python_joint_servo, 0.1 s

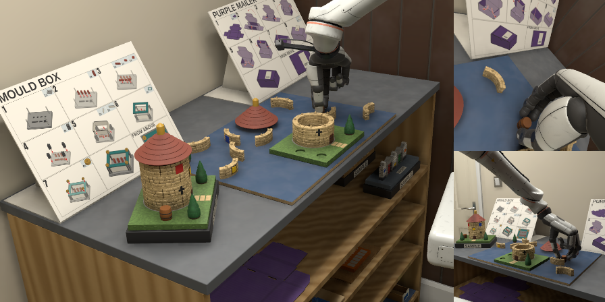R joints 19 11 114 -60 49 76, 556 -273 41, 0 1 -100, 26 -97 -1, 22, tips 22 44 177, 34 86 179, 9 89 178, -14 57 94, -30 55 85. Torso joints 430. Base. Camera 31 1316 708, 41 -80 -43, -90 -43 -6
arm.servo_j([0.330, 0.198, 1.991, -1.049, 0.861, 1.322])
arm.gripper.move(0.022)
arm.move_thumb(0.022, 0.044, 0.177)
arm.move_index(0.034, 0.086, 0.179)
arm.move_middle(0.009, 0.089, 0.178)
arm.move_ring(-0.014, 0.057, 0.094)
arm.move_little(-0.030, 0.055, 0.085)
torso.move(0.430)
base.move(0.000, 0.000, 0.000)

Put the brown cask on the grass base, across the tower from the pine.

arm.servo_j([0.332, 0.204, 1.994, -1.056, 0.852, 1.335])
arm.gripper.move(0.013)
arm.move_thumb(0.022, 0.049, 0.177)
arm.move_index(0.034, 0.079, 0.179)
arm.move_middle(0.009, 0.084, 0.178)
arm.move_little(-0.029, 0.055, 0.085)
